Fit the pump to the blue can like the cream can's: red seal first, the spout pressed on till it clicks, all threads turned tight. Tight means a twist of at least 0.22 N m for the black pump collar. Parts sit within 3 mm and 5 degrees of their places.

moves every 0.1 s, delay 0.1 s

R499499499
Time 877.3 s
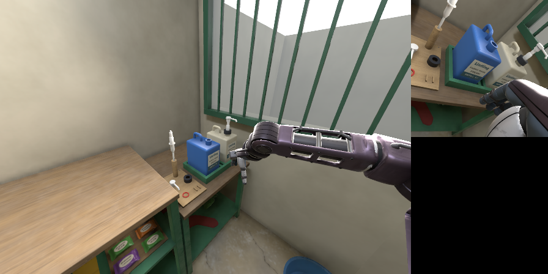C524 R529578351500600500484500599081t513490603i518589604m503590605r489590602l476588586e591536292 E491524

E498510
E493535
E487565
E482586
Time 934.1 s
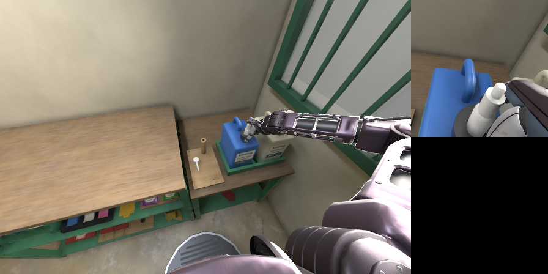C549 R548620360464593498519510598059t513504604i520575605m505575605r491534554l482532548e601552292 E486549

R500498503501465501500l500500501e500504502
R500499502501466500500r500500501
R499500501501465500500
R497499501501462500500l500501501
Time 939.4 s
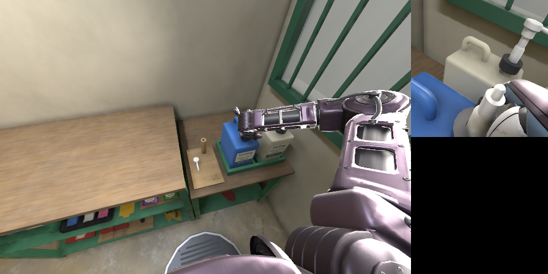C549 R548620360480593530593508536050t513508605i520570605m505571605r492536547l482535543e585547308 E486549

R501500500500464501500t499495500i500504500m500504500r500498505l501498505
R500500500500456501500t499498500m500501500r500499504l500499503e533513467
R501499501500452500500i500499500m500498500r500498505l501498503
R501499501500452500500r500499504l501499502e522509473
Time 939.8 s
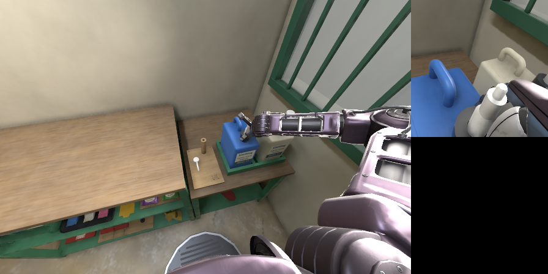C549 R548620360467593516563509577060t513503605i520575605m505576605r492535551l482534546e595550298 E486549

R500499502501455500500m500499500r500499503l501499502
R500499502501459501500
R499499502500463501500r500500501l500500501
R499498502501465500500l500500501
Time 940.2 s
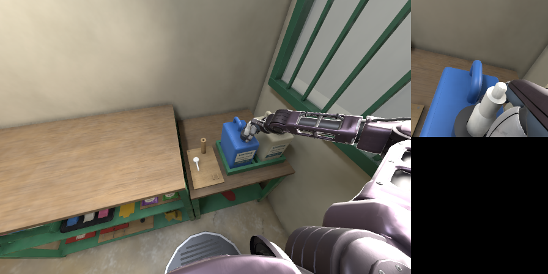C549 R548620360464593493506510599059t512503605i520575605m505575605r492534554l483532548e601552291 E486549

R499499502501467500500l500500501
R499499501501466500500
R498500501500461500500l500500501
R497499500500457500500
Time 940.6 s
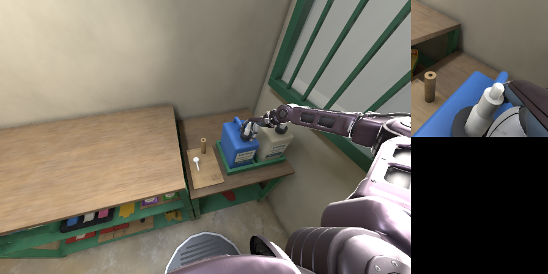C549 R549620361471593478460509591059t512503605i520575605m505575605r492534555l482532549e599552294 E486549

R495499500500454501500
R495499500501454501500
R496499500501459501500
R498499499500468500500
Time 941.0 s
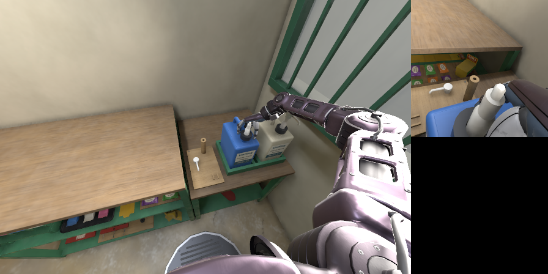C549 R548620361489593465414508550059t512503605i520574605m505575605r492534555l482532550e590558304 E486549

R499499499500482500500
hold
hold
hold
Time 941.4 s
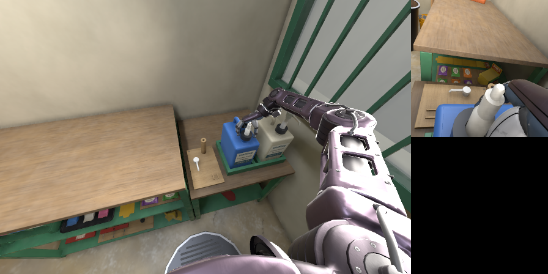C549 R548620361496593463405508529059t512503605i520574605m505575605r492534555l482532550e582560310 E486549

hold
Rt500503500i500495500m500495500
hold
Rt500503500i500495500m500495500
Rt500503500i500495500m500495500
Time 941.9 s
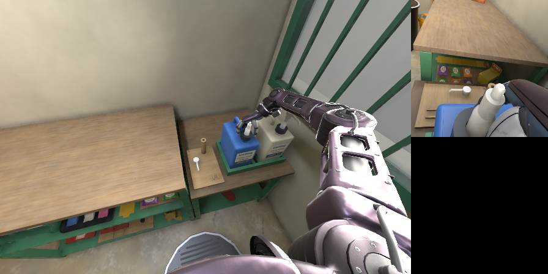C549 R548620361496593463405508530052t512506605i520570605m505570605r492534555l482532550e582560310 E486549

Rt500503500i500495500m500499500
Rt500503500i499500500m500501500
Rt500499500m500501500
Rt501507499i499495499m500495499l500501499
Rt501516498i499490499m500490498r500500498l500500498
Rt501522496i499487498m500487497l501500498
R500499498500503499500r500500497l501500498
R500499498500513499500t502523496i499486498m500487497l501501498
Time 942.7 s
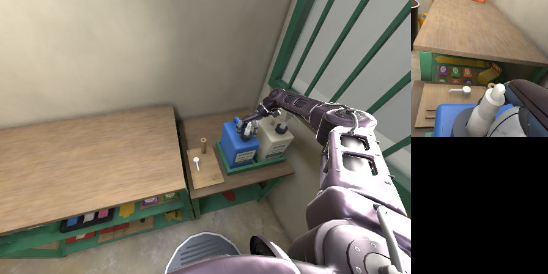C549 R548620361496593463405508530046t512510604i520568605m505568605r492534554l482533548e582560310 E486549

R501499498500525500500r500500498
R502499498500537500500r500500498l500500498
R502500498500544499500r500500498l500500498
R502500497500547499500e529487470
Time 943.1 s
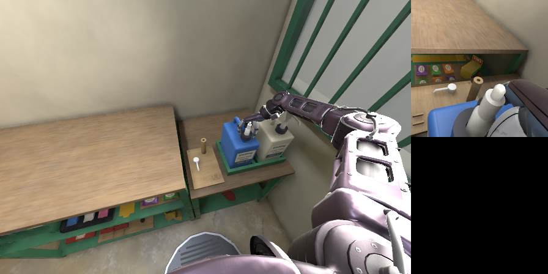C549 R548620361488593465414508551045t511510604i520567605m506568605r492534551l483533546e590559303 E486549

R502500497500545500500t503523496r500500498l500500498
R501500496500541500500
R500500496500537500500
R500500496500535500500t503523496r499501499l500501499
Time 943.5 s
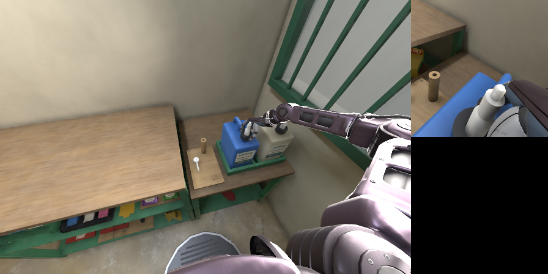C549 R548620361470593480467509594045t512510604i521567605m506568605r492534549l482533544e600554293 E486549

R499500496500536500500
R499500496500538500500
R499500496500541500500
R498500496500545500500t504523496m499487498r500501499l500501500
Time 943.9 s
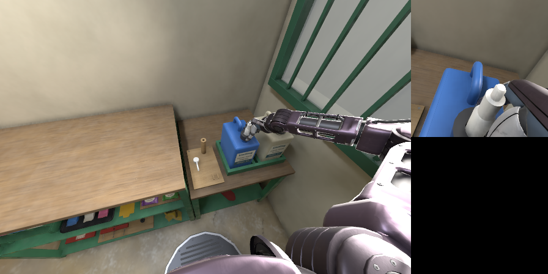C549 R548620361463593498517509598045t512510605i521567605m506568605r491535548l482534543e601553290 E486549

R498500497500549500500
R497500497500550500500
R496500497500546500500e473499531
R496501498499539500500
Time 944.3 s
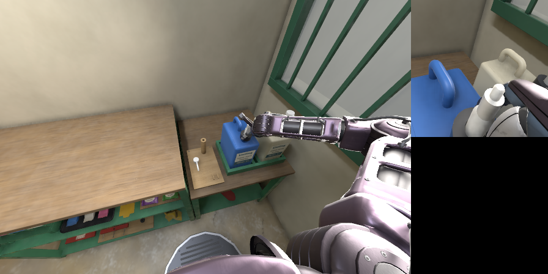C549 R548620361469593521573509567045t513510605i520567605m505568605r491535547l482535543e596555298 E486549

R497500498499528499500
R498499499500515499500e481476516
hold
hold
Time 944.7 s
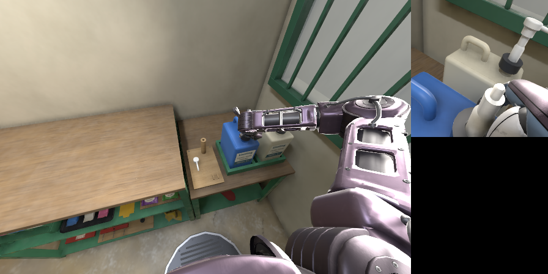C549 R548620360481593532594508533045t513510605i520567605m505568605r491535547l482535543e586549307 E486549

hold
Rt501513499i499493500m500493499
R499499500499499500500t500501500i500499500m500499500
Rt500498500i500502500m500502500
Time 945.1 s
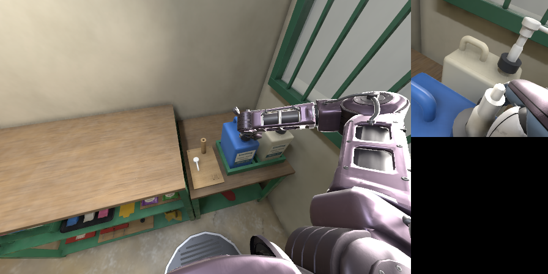C549 R548620360481593532594508532046t513509605i520567605m505568605r491535547l482535543e585548308 E486549

R499500499500497500500t500496500i500504500m500504500
R499500499500487500500t500494500i500507500m500507500r500500501l500500501
R500500500500476500500t500495500m500507500r500500503l501498502
R501499500500464501500t500498500i500503500m500503500r500499503l501498505
